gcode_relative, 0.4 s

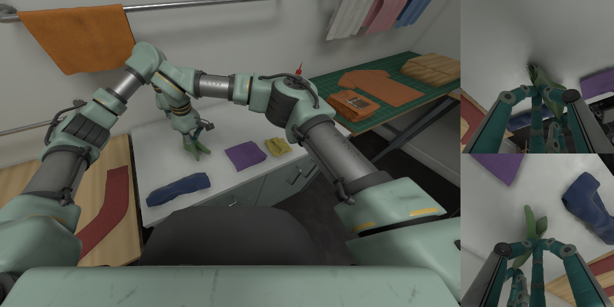R 503 145 551, 14 2 -99, -57 82 -7, 0, tips 0 -10 146, 6 6 146, -4 3 147. L 590 206 549, -6 -14 -99, 58 -81 8, 0, tips 0 11 147, 5 -5 146, -6 -4 147. Base. Head 0 52. Camera 103 2 973, 62 0 -79, 0 -100 0

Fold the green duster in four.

T1 G91 G1 X10.7 Y-9.6 Z10.2 A-0.6 B-0.5 C1.3 S11.7
T2 G91 G1 X8.4 Y-5.4 Z11.9 A-0.7 B-0.3 C1.8 S11.2
